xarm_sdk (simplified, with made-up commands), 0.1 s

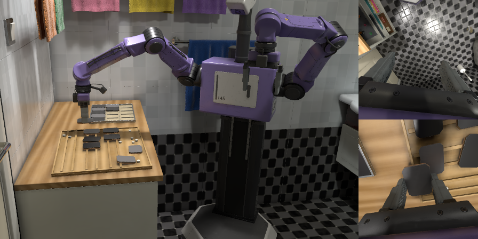R 424 -602 72, 0 0 -100, 81 58 0, 52. L 486 172 318, 0 0 -100, 0 100 0, 94. Base. Camera 1651 367 597, -87 -36 -33, -39 92 3
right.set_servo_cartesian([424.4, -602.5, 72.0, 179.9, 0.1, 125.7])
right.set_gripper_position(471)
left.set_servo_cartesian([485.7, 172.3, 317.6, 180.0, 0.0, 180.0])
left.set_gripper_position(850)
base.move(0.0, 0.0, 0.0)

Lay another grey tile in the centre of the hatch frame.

right.set_servo_cartesian([352.1, -612.8, 71.8, 179.8, 0.2, 125.2])
right.set_gripper_position(400)
left.set_servo_cartesian([485.6, 172.4, 317.5, 180.0, 0.1, 180.0])
base.move(0.1, 0.0, 0.0)
